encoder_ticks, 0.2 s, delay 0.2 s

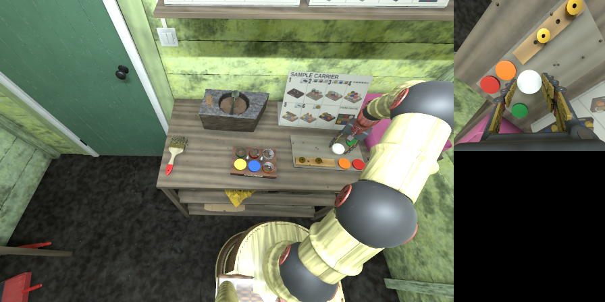R joints 34 31 30 76 0 42 7, 571 -364 882, 1 -1 -100, 66 76 0, 59. Torso joints 244. Base. Head 2 60. Camera 46 189 1719, 50 2 -86, 3 -100 0
2434,2400,2391,2913,2046,2523,2129,59,244,0,0,2048,2068,2726

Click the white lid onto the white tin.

2335,2306,2430,3018,2050,2480,2310,45,244,0,0,2048,2068,2726
